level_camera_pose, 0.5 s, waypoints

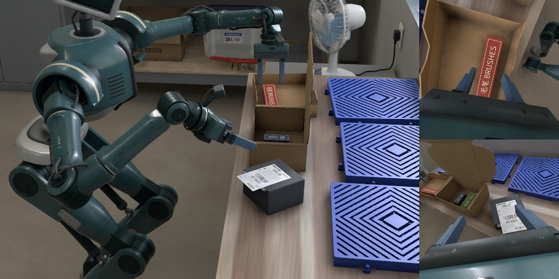R 60 769 1365, 73 57 38, 47 0 -89, 110. L 190 874 1919, 0 96 -30, -100 0 0, 57. Base. Camera 948, -1 50 87, 100 2 0
R515692591573557538547500411110 L548718730500596470400500500057 B500500500

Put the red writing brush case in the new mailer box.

L548732730500596470400500500057
